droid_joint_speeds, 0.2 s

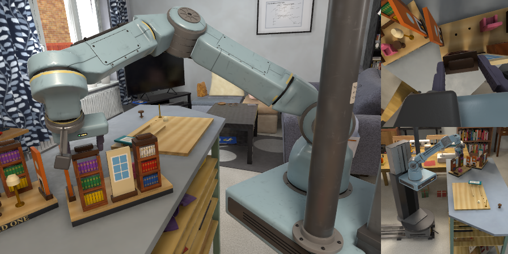R joints -39 56 67 86 -112 105 87, 306 545 173, 49 -2 -87, -5 -100 -1, 56. Torso joints 563. Camera -281 599 393, 80 -50 -32, -54 -84 -4

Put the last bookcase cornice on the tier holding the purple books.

[0.00, 0.03, -0.01, 0.03, -0.02, -0.03, 0.05, 0.28, 0.000]
